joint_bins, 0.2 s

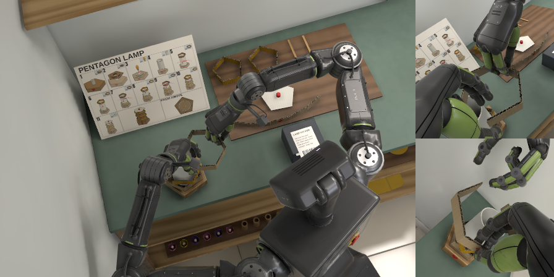R joints 99 45 -87 113 102 -53 -5, 430 -46 253, 4 10 -99, 31 94 11, 0, tips 15 39 125, 24 53 125, 6 54 126, -10 43 56, -22 42 51. L joints 86 47 -62 112 101 -72 23, 413 73 303, -22 -22 -95, -66 75 -2, 38, tips 15 -15 125, 24 -68 126, 6 -68 126, -10 -40 66, -21 -39 59. Torso joints 385. Base. Camera -182 429 1740, 38 -27 -88, -71 -70 -9

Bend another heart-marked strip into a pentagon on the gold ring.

128 128 128 128 128 128 128 0 128 128 128 128 128 128 128 128 128 128 128 128 128 128 128 121 138 126 146 109 144 162 72 128 124 128 128 129 128 128 128 128 128 128 128 128 128 128 128 128 128 128
